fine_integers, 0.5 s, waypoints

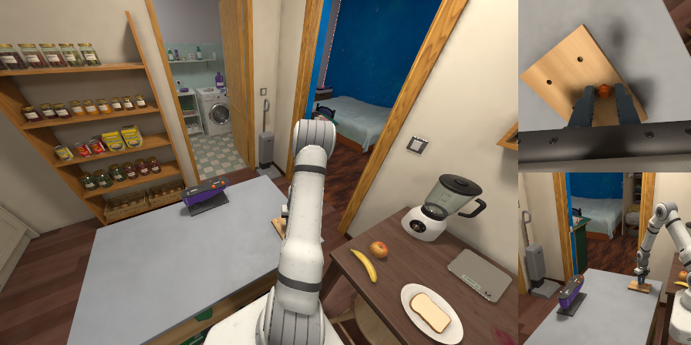R 414 -282 33, 0 0 -100, -54 -84 0, 25. Base. Camera 1 111 791, 71 -36 -61, -45 -89 0
41377,-28206,3340,-30127,8774,25,2499,0,0,0

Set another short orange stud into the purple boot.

41382,-28206,3794,-30128,8774,21,0,10,-1,-1
